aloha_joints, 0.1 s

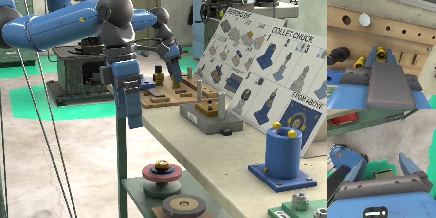R joints 8 19 88 1 -100 132, 574 -283 139, 13 -1 -99, 64 -76 9, 94. L joints 42 -3 96 0 -76 0, 384 484 36, 23 20 -95, 66 -75 0, 29. Torso joints 830. Base. Camera 1061 -1270 489, -37 88 -29, 92 38 0
[0.727, -0.047, 1.674, 0.005, -1.322, -0.006, 0.31, 0.141, 0.340, 1.530, 0.010, -1.743, 2.299, 1.00, 0.830, 0.000, 0.000, 0.000]

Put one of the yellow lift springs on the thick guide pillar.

[0.724, -0.048, 1.712, 0.005, -1.359, -0.004, 0.00, 0.141, 0.340, 1.530, 0.010, -1.744, 2.299, 1.00, 0.830, 0.000, 0.000, 0.000]
